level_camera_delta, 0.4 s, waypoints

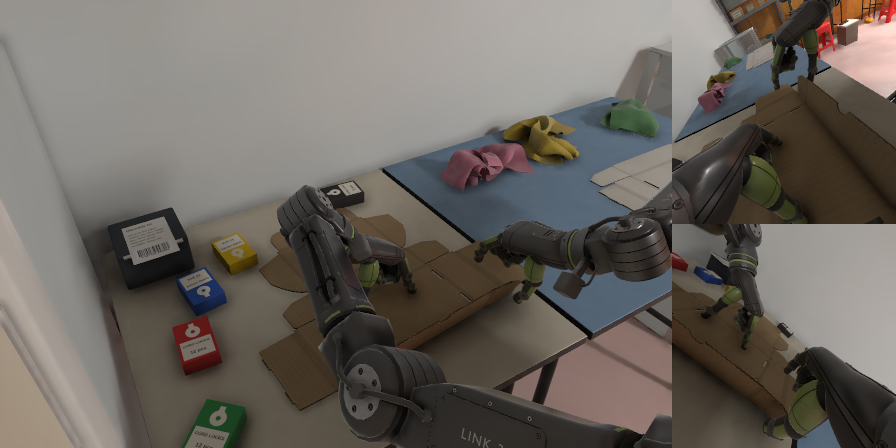R 244 562 622, -22 94 27, -59 -35 73, 48, tips 15 4 125, 15 90 125, 6 44 74, -10 41 66, -21 39 59. L 65 602 614, 13 98 -18, -83 1 -56, 70, tips 13 13 122, 14 -100 125, 7 -44 65, -10 -42 58, -21 -41 52. Base. Camera 616, -2 59 81, 100 3 0

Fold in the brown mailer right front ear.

R480496539496494502499t500500500i500500500m500500500r500500500l500500500 L502517495497500500485t502484504i502509502m500500499r500500499l500500499 B500500500
